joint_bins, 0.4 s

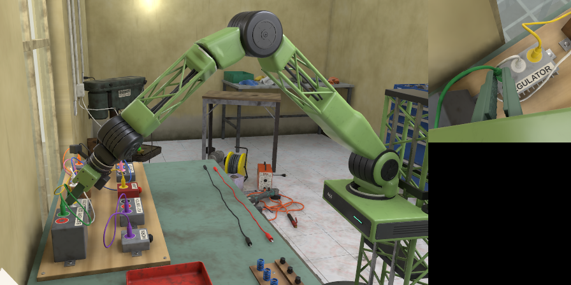R joints -14 46 85 -52 23 74, 1087 185 923, 61 -16 -78, -26 -97 0, 10. Torso joints 550. Base. Camera 882 1216 1374, -18 -95 -27, -98 18 2

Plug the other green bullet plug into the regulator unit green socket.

128 130 130 117 126 138 1 128 128 128 128
